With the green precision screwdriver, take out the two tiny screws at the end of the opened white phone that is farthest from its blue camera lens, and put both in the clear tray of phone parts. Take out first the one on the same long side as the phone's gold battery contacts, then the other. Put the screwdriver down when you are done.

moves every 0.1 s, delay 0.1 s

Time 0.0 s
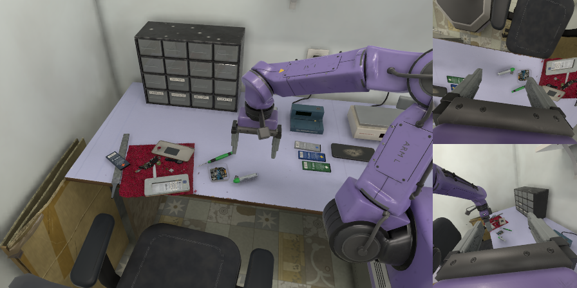C542 R604594396412507547547499588094e731582341 L525645397500600500401500517094e585559348

hold
L499500499
L496502498498502501500
L490504495495504503500e492499503
L482507492492508505500e486497505
L473509490489512508500e479496507
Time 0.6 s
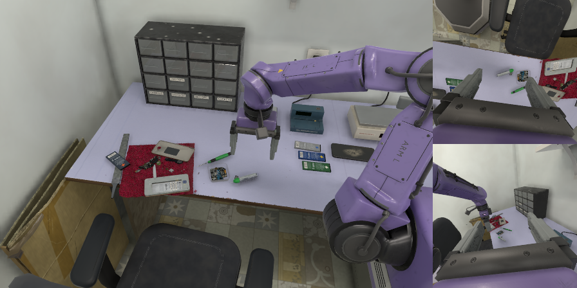C542 R604594396412507547547499588094e731582341 L523646396498600496402499520094e584559348

L465511488486516510500e473496510
L457513488484521512500e468497512
L450514489482525513500e463499513
L443514494481529514500e458501514
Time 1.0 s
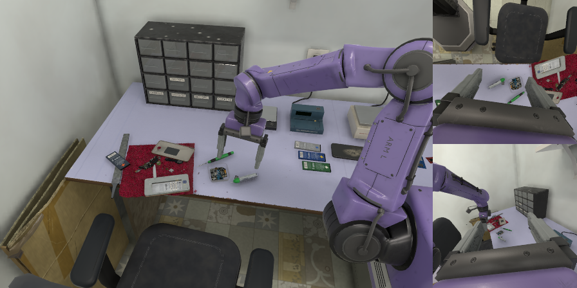C542 R604594396412507547547499588094e731582341 L511649393484597482409493540094e574558352

L439514499481532514500e455503515
L437514506482534514500e454505515
L438514513484536513500e454507514
L441515520486537512500e455510512
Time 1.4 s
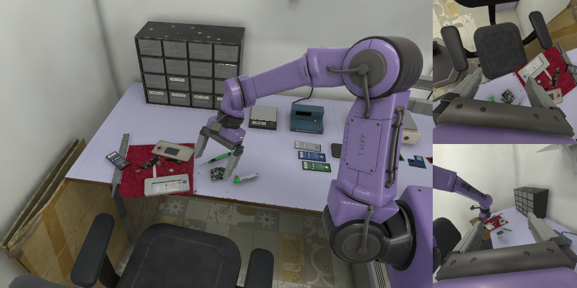C542 R604594396412507547547499588094e731582341 L491654394463589473430492571094e560559357

L446516524488536511500e457511510
L452516527490534510500e460513509
L459516528492531509500e464512507
L466514527493528507500e469512506
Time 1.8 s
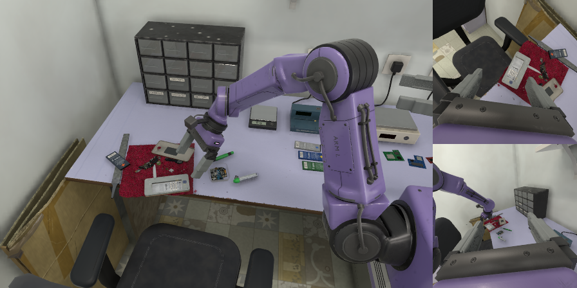C542 R604594396412507547547499588094e731582341 L475659401445581480461496592094e546563360

L474513523495524505500e475511505
L481510518496518504500e481509503
L488507512498512503500
L494503507
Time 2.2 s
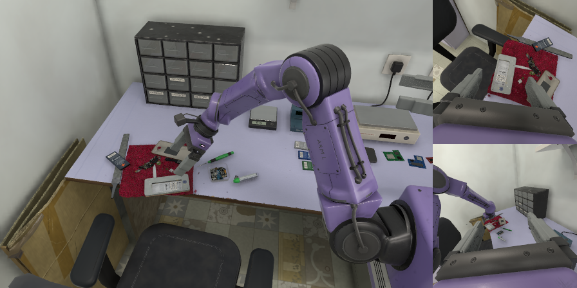C542 R604594396412507547547499588094e731582341 L468663408437577489483500598094e539566361

hold
hold
hold
L496506499
L491513498500500500494
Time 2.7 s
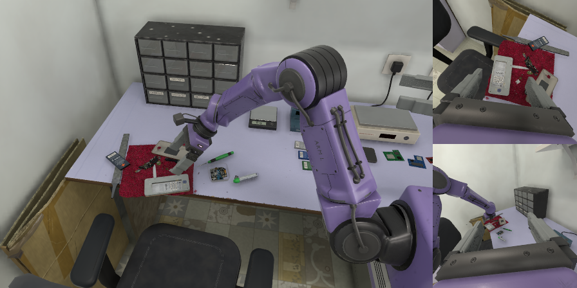C542 R604594396412507547547499588094e731582341 L468663409436577491485500599094e539566361

L484523496
L480530494500500500494
L478535493
L479535493
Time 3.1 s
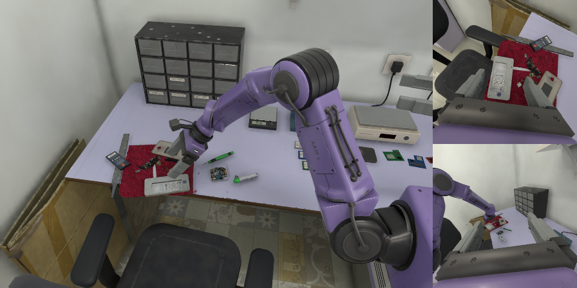C542 R604594396412507547547499588094e731582341 L463670408436577490485500599084e535571366

L484533495
L490529496500500500500
L495525498e492515512
L498522499
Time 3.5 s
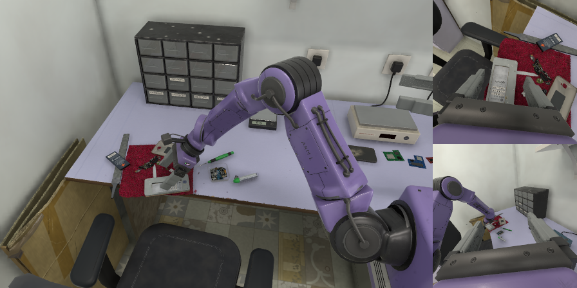C542 R604594396412507547547499588094e731582341 L458679406436577490485500599084e533576370

L500518500
L500515500
hold
hold
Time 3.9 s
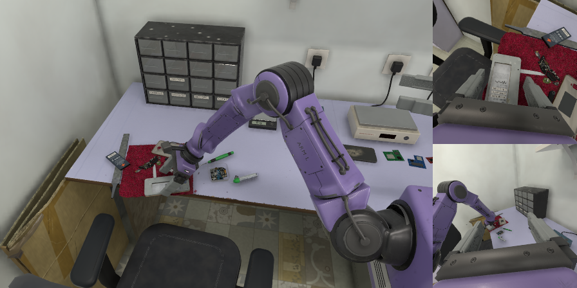C542 R604594396412507547547499588094e731582341 L458686406436577490485500599084e531580374

hold
hold
L500500500500500500460
L500500500500500500460
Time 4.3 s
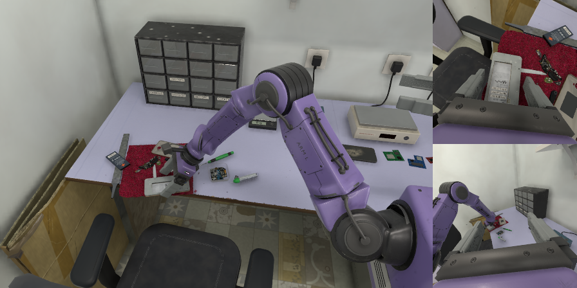C542 R604594396412507547547499588094e731582341 L458687406436577490485500599084e531580374

L500500500500500500460
L500500500500500500490
L500500500500500500490
L500500500500500500490
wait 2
L500492500
L501483500
L503470501
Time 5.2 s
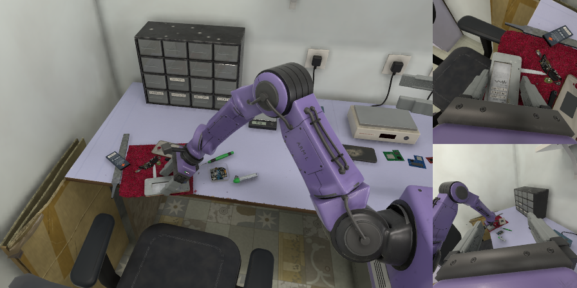C542 R604594397412507547547499588094e731582341 L458685406437577490485500599068e531579373

L508462502500501500500
L524464508500504500500
L541472514500507500500
L557483521500510500500e534480495
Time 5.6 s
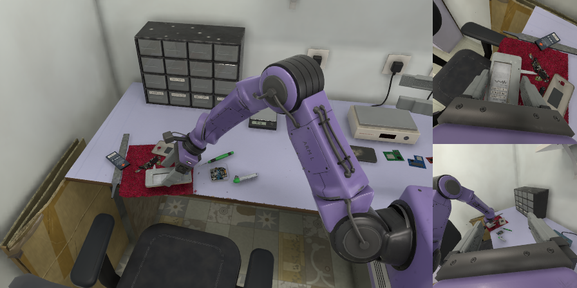C542 R604594396412507547547499588094e731582341 L463675408436577493488500599068e536572368

L565492524499511500500e537484499
L569497525499512500500e537488501
L570500525499513500500e538491502
L571501525500513500500e537492501
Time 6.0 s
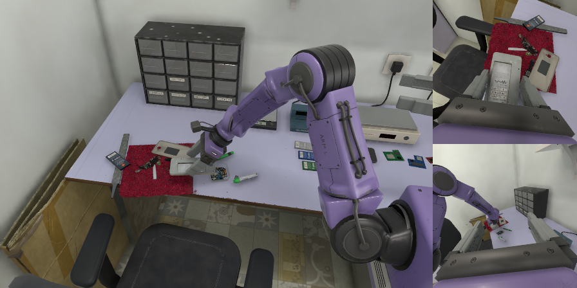C542 R604594396412507547547499588094e731582341 L484672415435576500501500600068e548567367

L572501525500513500500
L572501525500513499500
L571500525500513499500
L571500525500513499500
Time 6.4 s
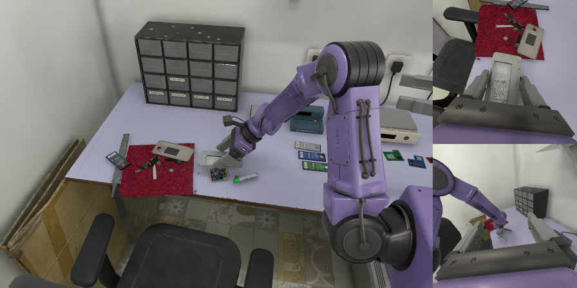C542 R604594396412507547547499588094e731582341 L506672423436576510515500599068e559565368

L571500525500513500500
L572501526500513500500
L571502526500513499500
L568506525500512499500e523506505
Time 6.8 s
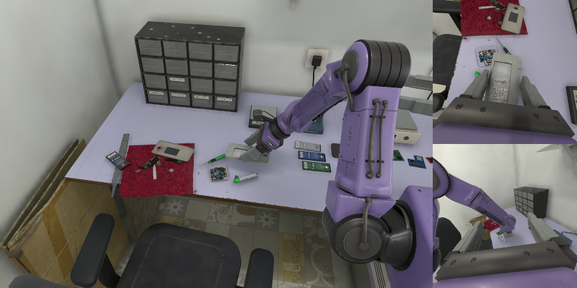C542 R604594396412507547547499588094e731582341 L529672431438576518529500596068e570566368

L562512522500511499500e522509509
L546523516500508499500e521515516
L529534510500505500500e521520520
L514536505
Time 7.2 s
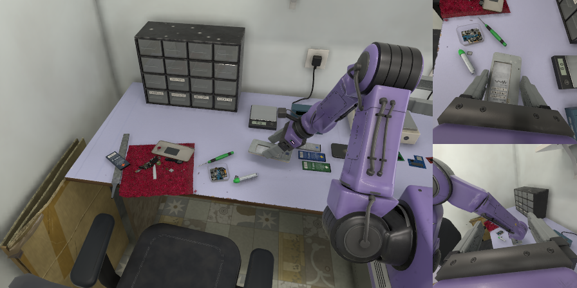C542 R604594396412507547547499588094e731582341 L545677436440577524538500593068e575568370

L505533502
L501523500
L500515499
L500508499
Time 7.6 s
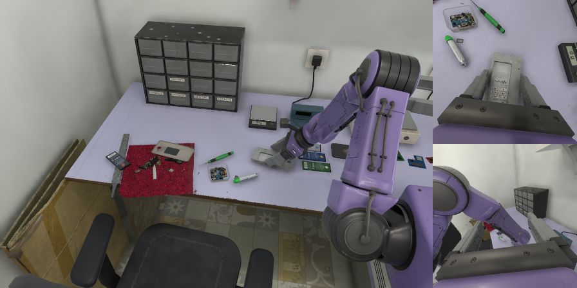C542 R604594396412507547547499588094e731582341 L547687437440576525539500592068e581575376

hold
hold
hold
L500501500500500500515
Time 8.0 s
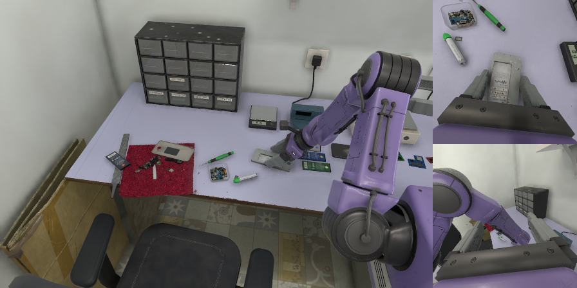C542 R604594396412507547547499588094e731582341 L547688437441576525539500592068e581576377

hold
hold
hold
L499500500
L499493500
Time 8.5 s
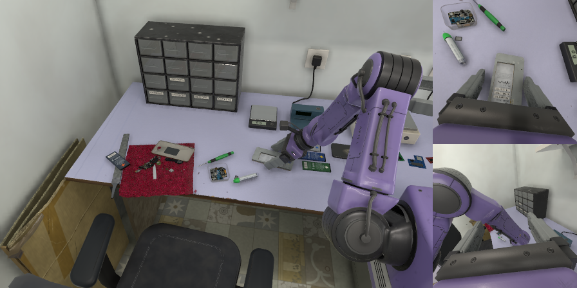C542 R604594396412507547547499588094e731582341 L547688437441576525539499592083e582576377

L499483500
L499469500
L498459499500498499494
L490458499500493499500
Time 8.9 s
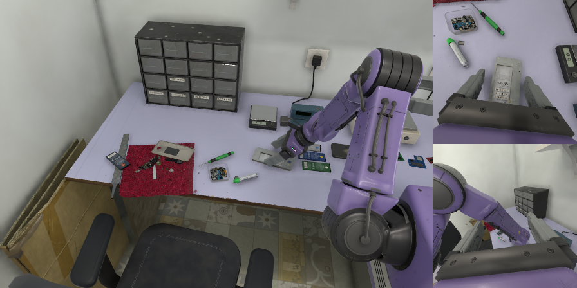C542 R604594396412507547547499588094e731582341 L547680437441576525539500592083e579571373

L480463500500487499488
L472476501499481499500
L467487501499478500482
L466496500499476499500
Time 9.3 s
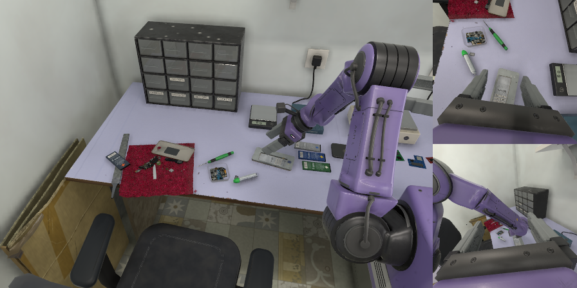C542 R604594396412507547547499588094e731582341 L539671437438577515523500597065e572568371

L465499500500475500494
L466500500500475499500
L465501500500476500494
L466501500500476499500
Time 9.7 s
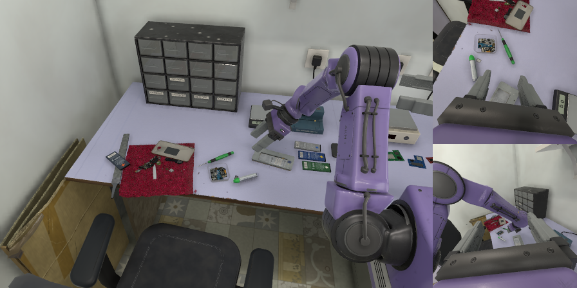C542 R604594396412507547547499588094e731582341 L530671437437578500499500600053e569571375

L466501500500476500494
L466500500500476499500
L465501500500476500495
L463506500501477499500
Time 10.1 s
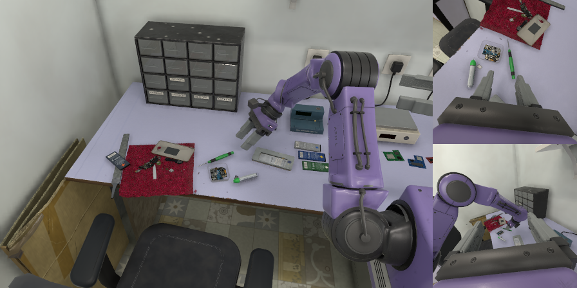C542 R604594396412507547547499588094e731582341 L518671437441578481470500595042e562578381

L460512501500478500500
L462519501500485500500
L468523501500491500500
L479519501
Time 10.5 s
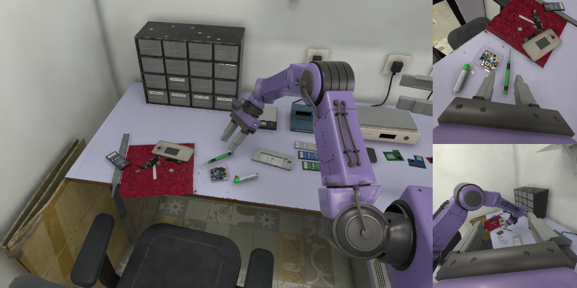C542 R604594396412507547547499588094e731582341 L506676438446579470452501588042e555586387

hold
hold
hold
hold
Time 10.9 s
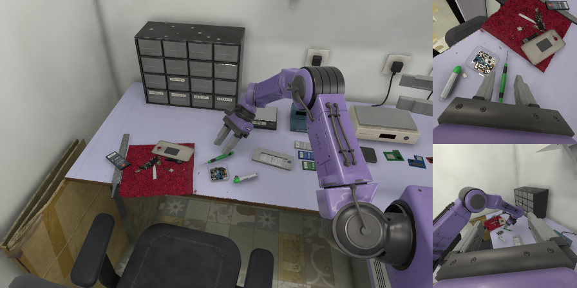C542 R604594396412507547547499588094e731582341 L503679438446579470451500587042e553588388

hold
L497506498500500500486
L494514497500500500481
L493522496e492510504
L493525497
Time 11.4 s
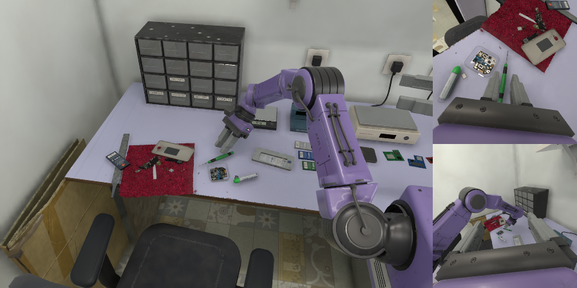C542 R604594396412507547547499588094e731582341 L502681437446579470451500587023e553590389

L496522498
L498517498
L500510499
hold
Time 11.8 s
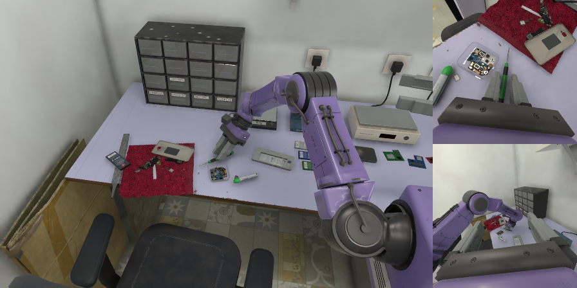C542 R604594396412507547547499588094e731582341 L501688437446579469451500587023e551593391

hold
hold
L500500500500500500477
hold
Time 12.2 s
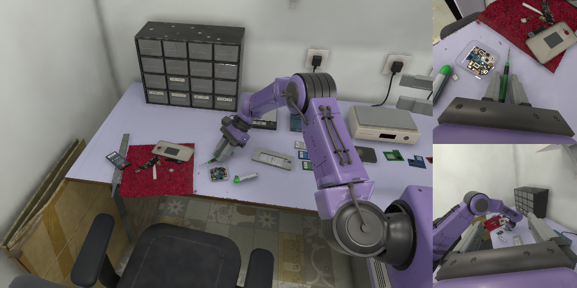C542 R604594396412507547547499588094e731582341 L501688437446579470451500587023e551593391

hold
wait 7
L501493498
L503485495
L505473491
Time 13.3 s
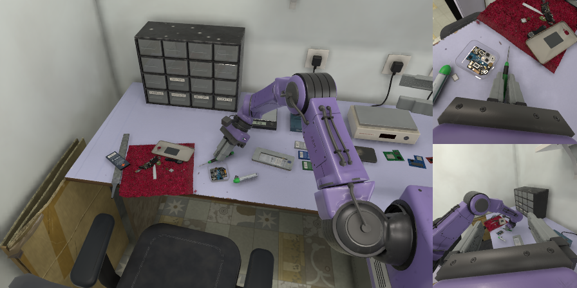C542 R604594397412507547547499588094e731582341 L501688437446579470451500587012e551592390

L508464487501500499500
L512458488503500495500
L517456490506499491500
L521460496510498486500
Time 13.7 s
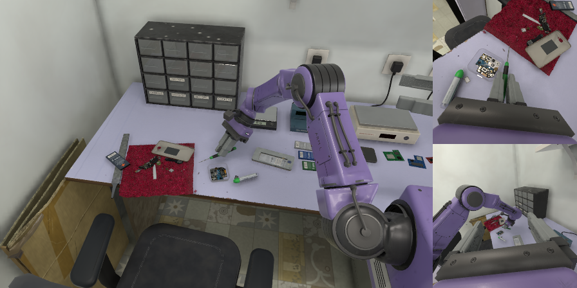C542 R604594396412507547547499588094e731582341 L504677433448580471451500587012e552581383

L523465500512497482500
L524470504514497480500
L524473506514498479500
L524474507515498479500
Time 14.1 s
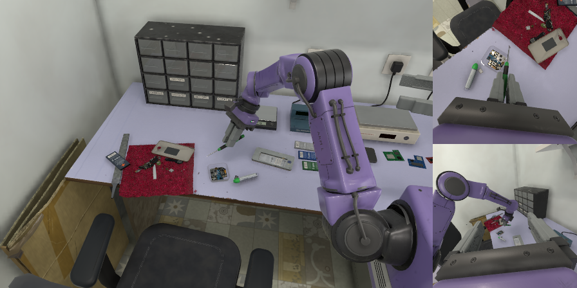C542 R604594396412507547547499588094e731582341 L511666433465592481449498586012e546571372

R499501501500500500494 L524474507515498479500
R495510504 L525476506514497479500
R488522510500501501491 L525477506514497479500
R480538517 L526481505514498479500
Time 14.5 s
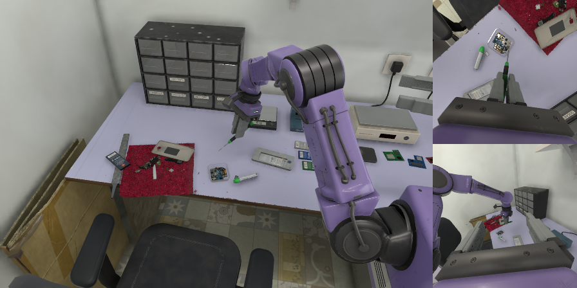C542 R603595397412507547547499588079e730584344 L518658435487599496446496584012e537567361

R474550524501502502490 L526483505515498479500
R470557527501502502500 L528487503515498479500
R468560527501502502490 L528489502514498479500e494493477
R468561527501502502500 L529492501514498478500e515487486
